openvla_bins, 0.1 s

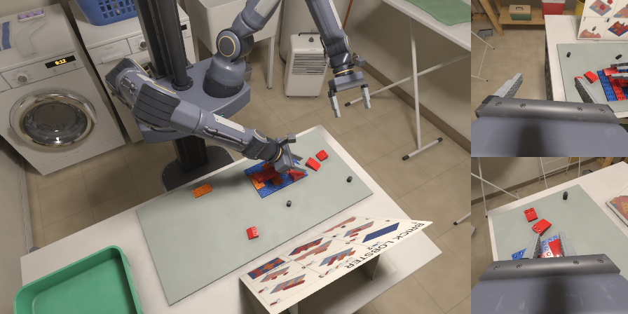R 224 23 1003, 77 28 57, 13 80 -58, 38. L 412 -167 1029, 27 96 9, -94 28 -18, 110. Base. Camera 1748, -2 -59 -81

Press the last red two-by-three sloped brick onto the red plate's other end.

130 125 130 129 135 140 89 128 128 128 128 128 128 255 128 128 128
